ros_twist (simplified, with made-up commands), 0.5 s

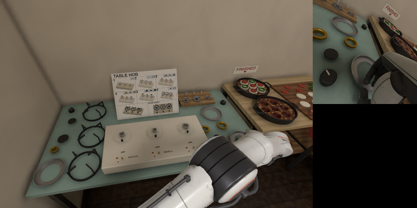R 395 -707 9, 0 -1 -100, 83 -56 0, 2, tips 24 49 155, 26 84 157, 9 62 106, -14 57 94, -31 56 85. Base. Camera 45 -148 762, 73 -15 -67, -20 -98 0

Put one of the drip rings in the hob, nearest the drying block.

twist: {linear: {x: -0.001, y: 0.000, z: -0.007}, angular: {x: 0.00, y: 0.00, z: 0.00}}
gripper: {position: 0.004}
thumb: {thumb_x: 0.000, thumb_y: 0.000, thumb_z: 0.000}
index: {index_x: 0.000, index_y: 0.000, index_z: 0.000}
middle: {middle_x: 0.000, middle_y: 0.000, middle_z: 0.000}
ring: {ring_x: 0.000, ring_y: 0.000, ring_z: 0.000}
little: {little_x: 0.000, little_y: 0.000, little_z: 0.000}
cmd_vel: {linear: {x: 0.000, y: 0.000}, angular: {z: 0.000}}
